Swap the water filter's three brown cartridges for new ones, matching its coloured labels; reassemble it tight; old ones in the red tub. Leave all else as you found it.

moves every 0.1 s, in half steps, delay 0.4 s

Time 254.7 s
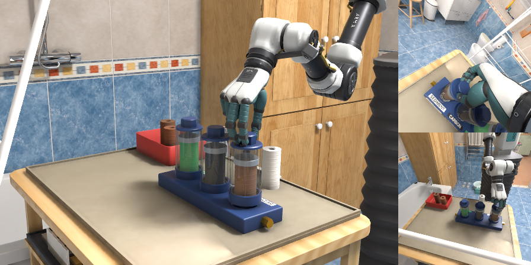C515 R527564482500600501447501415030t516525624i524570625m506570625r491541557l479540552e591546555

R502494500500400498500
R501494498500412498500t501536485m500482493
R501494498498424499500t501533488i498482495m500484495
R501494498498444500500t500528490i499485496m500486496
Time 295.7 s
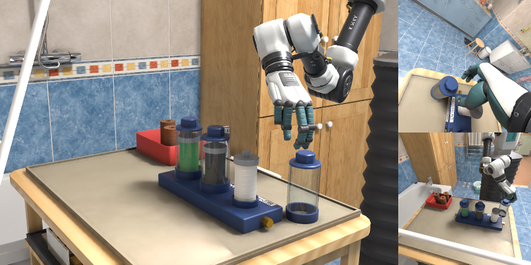C515 R553566484499600500527500404050t515515624i524580625m506580625r490540566l478539560e590548561

R502498500
hold
R504502499
R503512497500500502500
R503522497502502501500t500506500i500495500m500495500
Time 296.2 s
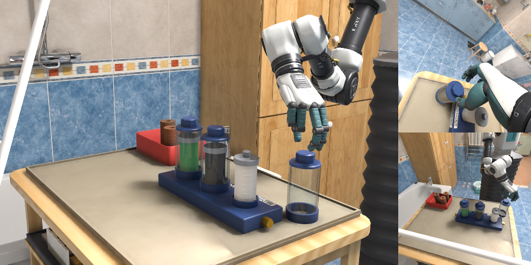C515 R558567484500600500531499405052t515514624i524580625m506580625r490540566l478539560e594550561

R502526500
R502524500500502500500t500506500i500495500m500495500
R502518501t500504500i500495500m500495500
R504510501498502500500t500503500i500495500m500495500
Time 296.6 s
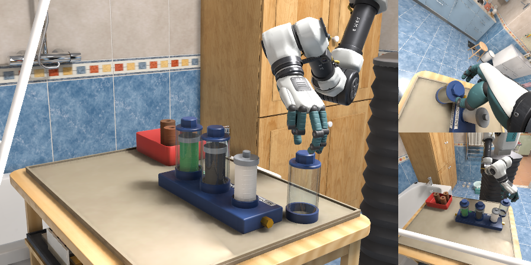C515 R558570483500600500531500405050t515514624i524579625m506580625r490540566l478539560e595550561

Rt500503500i500495500m500495500
Rt500504500i500495500m500495500
Rt500499500i500499500m500495500
Rt501514497i499493498m500494498r500500499l501500499
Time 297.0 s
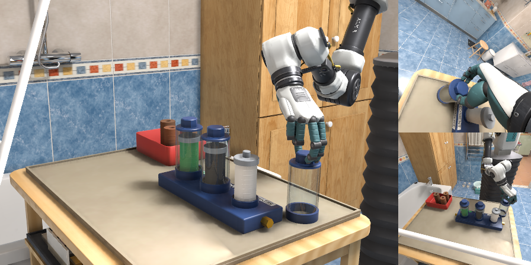C515 R558574483500600500530500404037t515521624i524572625m506572625r490540566l478539560e596551562

R502494500t503529491i498487496m500488495r500500497l501500497
R502480501t504541484i498481494m499483492
R502458500r500500497l501500497
R502428500t504539484i498480493m499482492r500500497l501501497
R502402500500498500500m500481492r500500497
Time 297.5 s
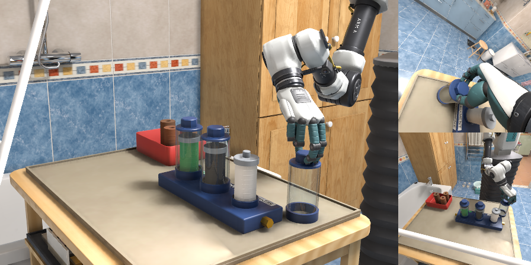C515 R558574483500600500529500404033t515521624i524569625m506569625r490540566l478539560e597551562

R496384499r500500497l500500498
R485378500i497480494r500500497l500500498
R463384499
R442394498500498500500
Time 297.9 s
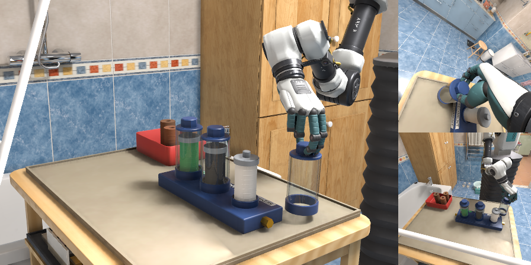C515 R558565483500600500529500404030t516524624i525569625m505569625r490540562l479540555e594549559

R417416498r500501498l500501498
R404438498
R404460498
R415478497500498500500r499501499l500501499
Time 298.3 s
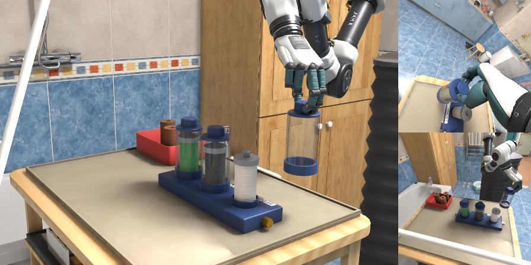C515 R554545483500600500530500405030t516524624i525569625m506569625r490540559l479540553e586542554

R442500498
R469514500
R490512501r500502499
hold
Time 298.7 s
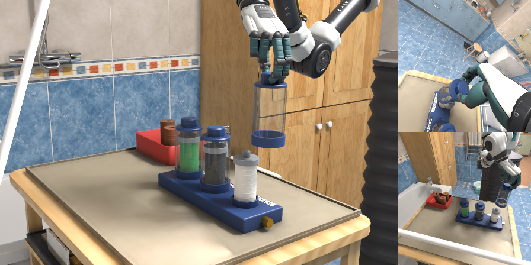C515 R533532482500600500531500405030t516524624i525568625m506569625r490541557l479541551e568526551

hold
hold
R506510499500490500500
R506524499500480498500
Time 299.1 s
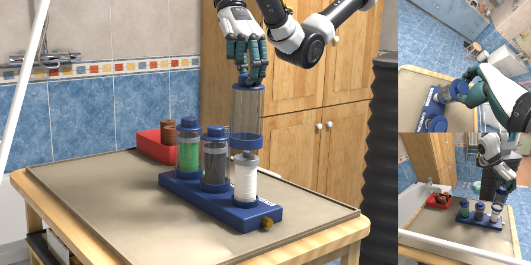C515 R526534482501600500532500405030t516524624i525568625m506569625r490542556l478542551e567524551

R506538499500470498500
R504544501498464500500
R504548501498462500500
R502548501500462500500
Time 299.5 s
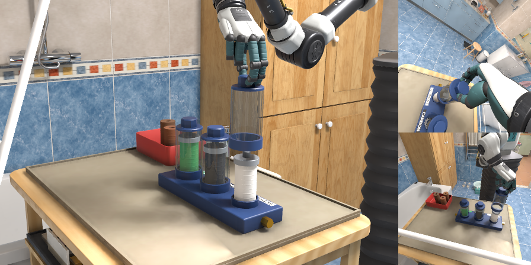C515 R527535482500600500534500406030t516524624i525568625m506569625r490543556l478542551e567524551

R502548501500462500500
R504550501500460502500
R504548499500460502500
R504546501500462500500
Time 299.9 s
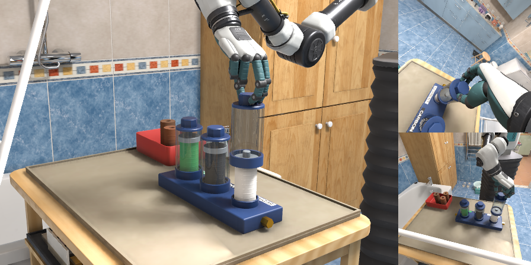C515 R527546482501600500557499418030t516524624i525568625m506569625r490543556l478542551e567521548

R504536501500472500500
R503524503500482502500
R503516503
R505512503498500500500
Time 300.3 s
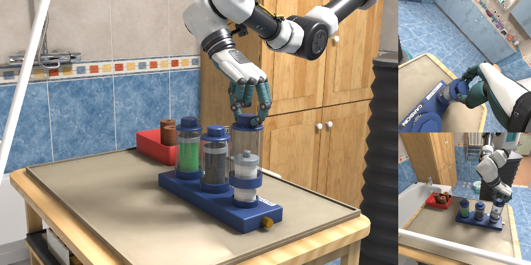C515 R527557481501600500578499437030t516524624i525568625m506569625r490543556l478542551e567514541

R504506501500520500500
R502500501500536500500
R504498499500552502500
R504498499500566500500
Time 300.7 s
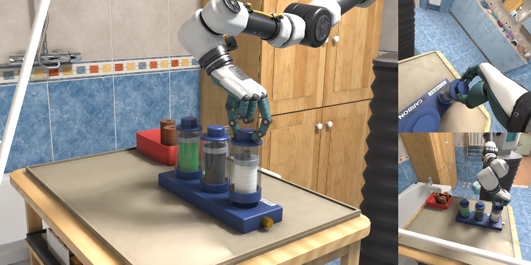C515 R527563482501600501584500446030t516524624i525568625m506569625r490543556l478542551e567510539

R504498499500580500500
R504498499498590500500
R504500499498606500500
R504500499500616500500
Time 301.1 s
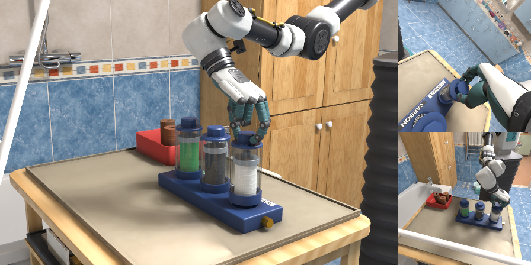C515 R527564482501600501571500430030t516524624i525568625m507569625r490543556l478542551e568520545

R504500499500620500500
R504500499500622500500
R504500499500622500500
R504500499500622500500
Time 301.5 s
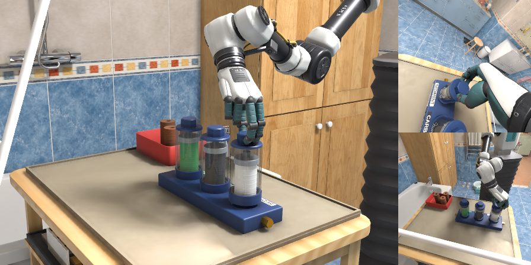C515 R527564482501600500519500402030t516523624i525568625m507569625r490543556l478542551e575536558

R504500499500622502500
R504500499500622502500
R503500497500620502500t506539484i496480493
R503500497500620500500
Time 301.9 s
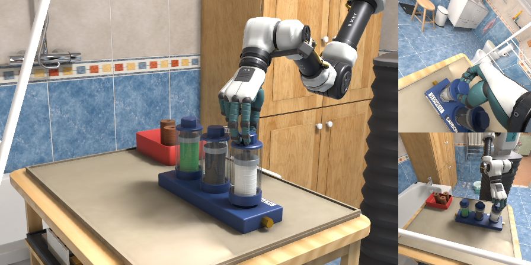C515 R527564482501600499433500426030t515524624i525568625m507569625r490543556l478542551e594546553

R504500499500620500500
R504500499502612500500
R504500499502592500500
R504500499500566500500t503523494i498489497m500489496
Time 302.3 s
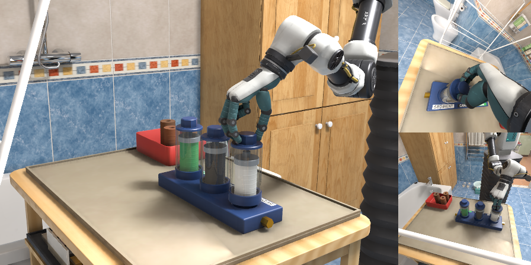C515 R527564482500600499401500490030t514524624i525568625m506569625r490543556l478542551e600542543

Rt500502500i500499500m500499500
R504500499500508500500t500498500i500502500m500502500
R506498499500496500500t501496500i500504500m500503500
R506498499500484498500t501491500i500508500m500508500r500499502l500499501
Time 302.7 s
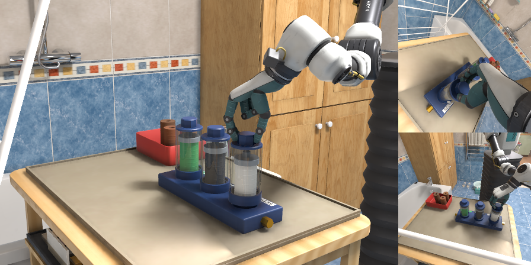C515 R526564482499600500420500560030t515524624i524568625m506569625r490543556l478542551e596528529

R504496501500462498500i499510500m500509500r500499504l500499503
R502496501500436500500t500495500i499506500m500508500l501498506
R503496503500408500500t500499500i499502500m500501500r500499506
R503496503500390500500t500501500l500499502
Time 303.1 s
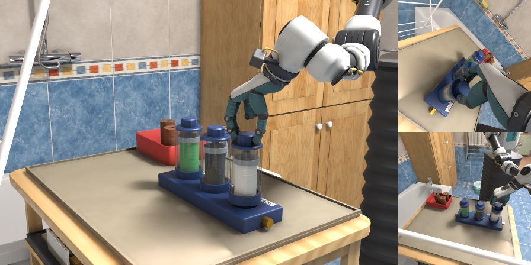C515 R527564482499600500427500569037t514521624i525572625m506573625r490543556l478542551e595526528

R503494503500382502500i500499500r500500503l500500502
R502496501500382502500r500500502
R502496500500380502500r500500502
R502496500500380500500l500500502
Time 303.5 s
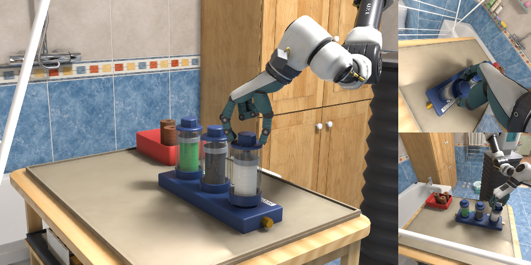C515 R527564481501600500406501535051t515514624i524579625m506581625r490541561l479540556e599535534

R502496500500380500500
R502496501500380500500r500499501
R504496501500380498500l501500501
R504496501500380498500
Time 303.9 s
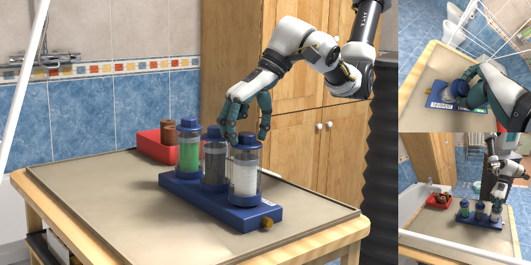C515 R527564482500600501410500455049t515515624i524579625m506579625r490541564l478539558e598545548

R502494500500382498500
R502494501500388498500t500505500i500495500m500495500
R502494501500398498500
R502496501500408498500i500495500m500495500
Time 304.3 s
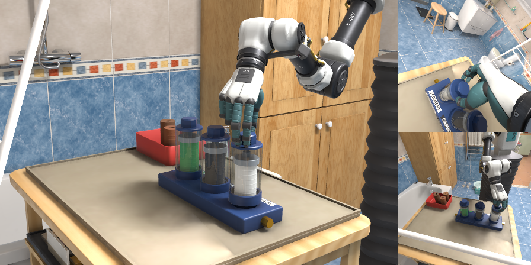C515 R527564482499600501483501401049t515515624i524579625m506579625r490540566l479539559e580541559

R502494501500422498500t500504500i500495500m500495500
R502494501500434500500i500499500m500495500
R504494501500454500500t500504500i500501500
R505494503500476500500t500506499i499496499m500497499
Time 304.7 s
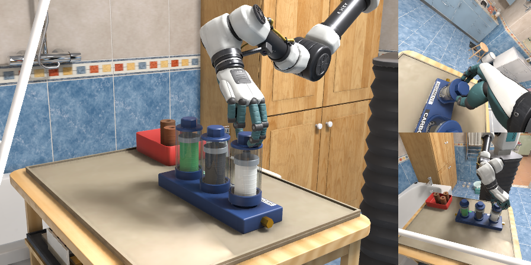C515 R527564482499600500548501412042t515518624i524575625m506575625r490540566l479539560e571530553

Rt501521494i499487497m500491496r500501498l500500498
Rt503535488i498481495m499484494r500500497
Rt504538485i498480494m499483493l501500497
Rt504538485i497479494m499481493r500500497
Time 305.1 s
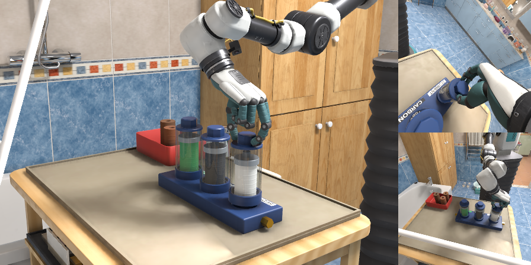C515 R527564481500600500583500444036t515521624i524573625m506570625r490540566l479539560e567512539

Rr500500497l501501498
R506494500t503534487i498482495m500483494r500500497l500500498
R506494500t502529490i498485496m500487495r500500497l500500498
Rt501521495i499490498m500491497l500500498
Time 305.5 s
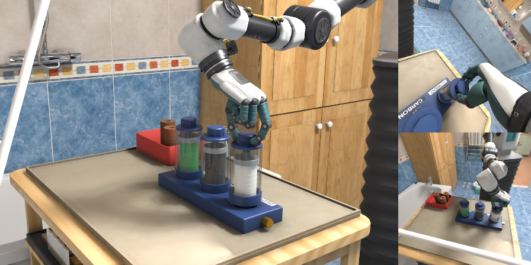C515 R526564482500600500584500445030t516524624i524570625m506568625r490540563l479539557e567512539

R506494500t500515497i499493499m500494498r500501497l500501498
Rt500511498i499494499m500496499l500501498
Rt499509498i499496499m501497499l500501498
R504494501500504500500t499506499i499498500m501499500r499501499
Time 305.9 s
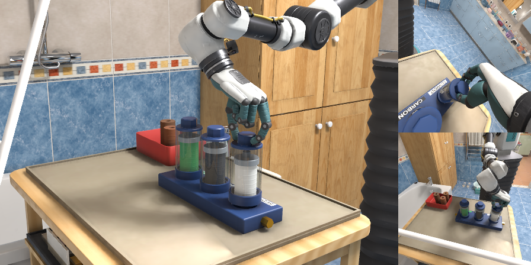C515 R527564482500600500584500445030t516523624i524569625m506568625r490540560l479540554e567512539

R504496501500522502500
R504496501500542502500t500511498i500496499m500497499r499501501l500500501
R505496503498562500500t501513497i499495498r500501500
R502496501498578500500t502514497m499496498l500501500
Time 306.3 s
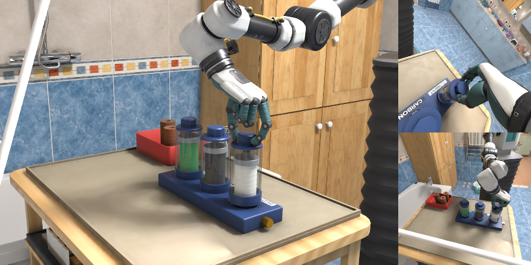C515 R527564482500600500584500445032t515521625i524569626m506568625r490541557l479541552e567512539

R504496501500588500500t503516497i499493499m499493498r500501499
R504496501500602500500t504522495i499489498m500490497
R506496500500612500500t505531490i498485496m500486495
R506496499500618500500t505529491i498486496l500500499
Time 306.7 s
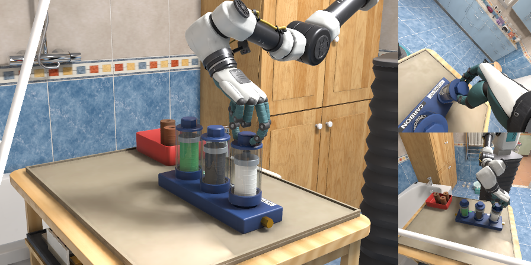C515 R527564482500600500562500421032t513521624i524569625m507569625r490542558l478541553e570528551

R506496499500620500500t505523494i498489497m499489496r500501499
R506496499500618500500t505518496i499491498m499491497
R506496499500620502500t505514497i499493498m500493498
R506496499502622501500t505511498i499495499m500495499
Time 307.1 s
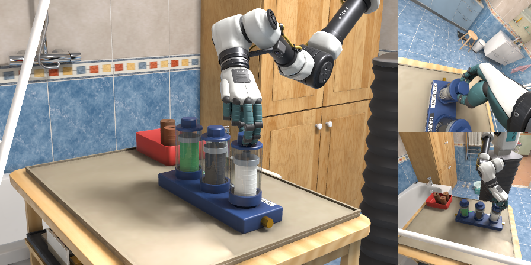C515 R527564482500600500505501400031t513523624i524569626m507569625r490543557l478542552e577539559

R506496499502618500500t505509499i499496499m500496499
R506496499502620500500t504507499m500496499r500499501l501499501
R506496499502618501500
R505496497502618501500m500495498
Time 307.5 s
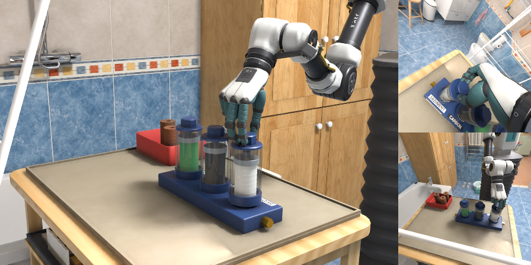C515 R527564482500600500423500437031t513523624i524569625m506569626r490543556l478542551e597546551

R505496497502616500500t503509499i499493499m500493498
R506496499502602500500t503513497i499491498m500491497
R506496499504578499500t502511498i499493499m500492498
R506494499502542500500t501503499i500498499m500497499
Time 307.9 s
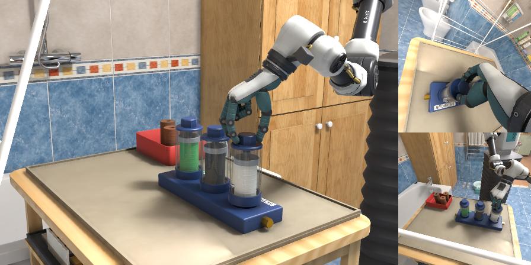C515 R527564482500600499401500513032t515523624i524570626m506570626r490542557l478541552e600537537

R506494499502508500500t500498500i500501500m500501500
R506496500501472498500t500496500i500503500m500503500
R506496500501446498500t500494500i500505500m500505500
R504496501500416500500t500493500i499508499m500507499r500499504l500499503
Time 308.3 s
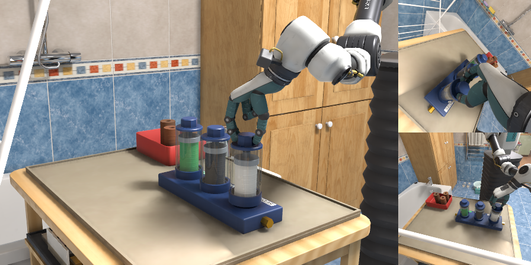C515 R527564482500600500428500570031t515524624i524570626m506571626r490542557l478541552e595524527

R502496501500396500500m500505499
R503496503500384500500i500503500
R503494503500382500500r500500502l501498503
R502496501500382502500m500499500r500500502l501498503
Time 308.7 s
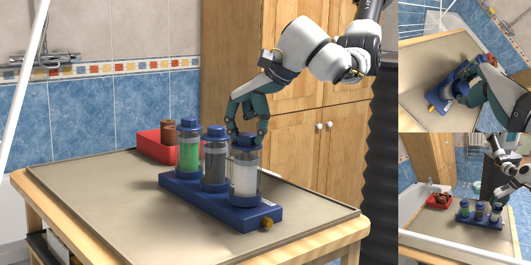C515 R527564481501600500414501551041t515519624i524574626m506575626r490542557l478541552e599533532

R500496500499380502500i500499500
R502496500498380500500r500500502l500500502
R502494501500380500500r500500502
R504496501500380500500r500500502
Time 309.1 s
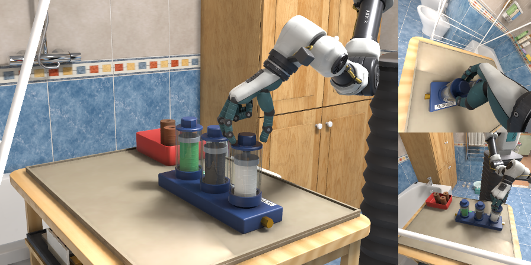C515 R527564482501600501403501474049t515515624i524579625m506579625r490541562l479539556e599544546

R504496501500380498500l500501501
R502496500500382498500r500499501
R500494500500384498500t500505500i500495500m500495500r500499501
R502494501500392498500r500499501
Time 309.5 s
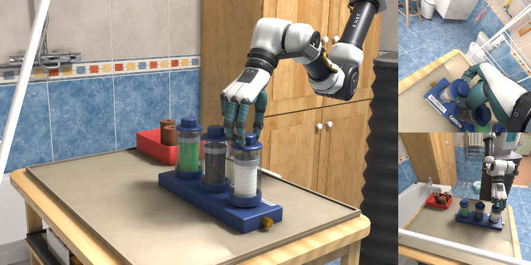C515 R527564482499600501454500411048t515515624i524578625m506578625r490541564l478538558e586544558

R502494501500404498500i500495500
R502494501500414500500t500499500i500495500m500495500
R504494501500426500500i500495500
R504494501500446500500t500510498i499495499m500496499r500500499
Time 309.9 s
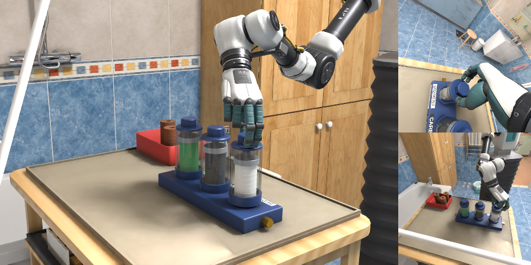C515 R527565481499600500532501405044t515517624i524576625m506576625r490540566l478539559e572532554

R505494503t503531491i498487496m500488495r500500497l501500498
R503494503500506500500t505549479i497477492m499479491
R504494501500536500500t506552474i497473490m499478490r500500497l501501497
R504494501500560500500t506551473i497473489m499477489r500500497
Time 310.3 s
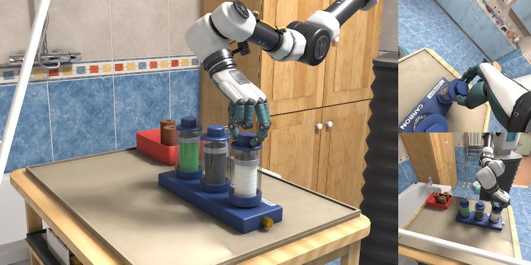C515 R527565481499600500575500433038t515518624i524571625m506571625r490540566l478539559e568519544

R506494499500582502500t505547476i497474490m500479490l501500498
R506496499500594502500t504541482i498479493m501483493r500500497l500500498
R506496499498606500500t503534487i499483495m502487495l500500498
R506496499498612500500t502527492i500487497m501490497r500500497l500500498
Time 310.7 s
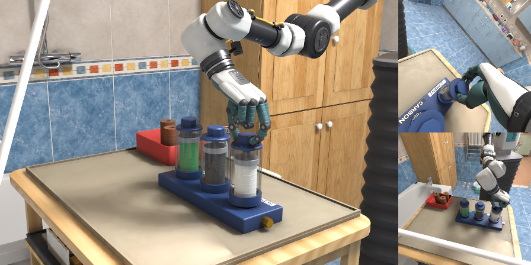C515 R527565482500600500572500431030t515524624i523569625m505568624r490540563l479540557e569523547

R506496499498620500500t501519495i500492498m500494498r500501497l500501498
R506496499500620500500t502510498i500496499m500497499l500501498
R506496499500618500500t503506499i500498500m500499500r500501497l500501498
R503496497500618502500t505505499r499501498l500501498
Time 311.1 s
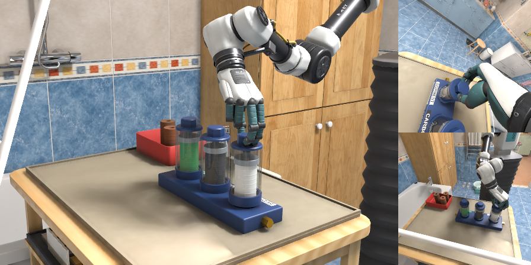C515 R527565482500600501524501403030t515523624i523569625m506568624r490540560l479540554e574536557

R504498499502620501500t505510499i499495499m500495499r499502499l500501499
R504498499502620501500t505520495i498490497m500489496r499502501l500500501
R504498499502620501500t505531490i498484495m499484494r500501501
R504498499502620501500t505531489i498483495m499483493
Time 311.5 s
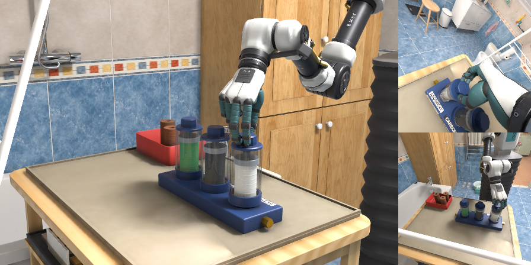C515 R527565482501600500445500416032t512522624i524569625m506570625r490541557l478541552e589546556

R504498501502618500500t505532489i498482495m500481493l500500499
R504496501502616500500t504530490i497483495m500482493r500500499
R504496501504598499500t504527491i497485495m500484494
R506496500504574499500t504523493i498488497m500487496r500501499
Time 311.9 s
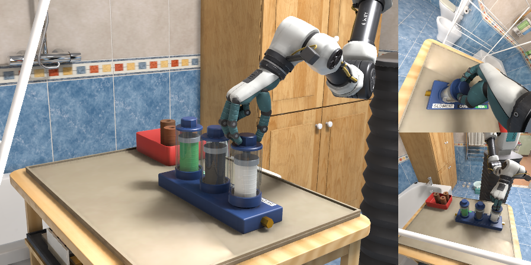C515 R527565482501600499401500484030t514524624i524569625m506570625r490543557l478541552e600543543

R507496502502546500500t503516496i499491498m500490497
Rt503513497i499493498m500492498
R506496500502504500500t502510498i498494499m500493498
Rt501508499i498495499
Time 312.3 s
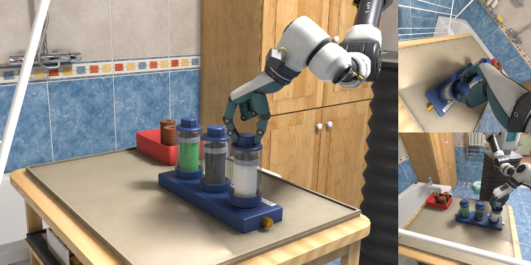C515 R526565482500600499421501562029t515525624i524568625m506570625r490543556l478541551e595526528

Rt501510498i498492498m500491497
Rt501507499i499494499m500494499
R506496500502494500500t500501500i500499500m500499500
R506496500502482500500t500498500i500502500m500502500
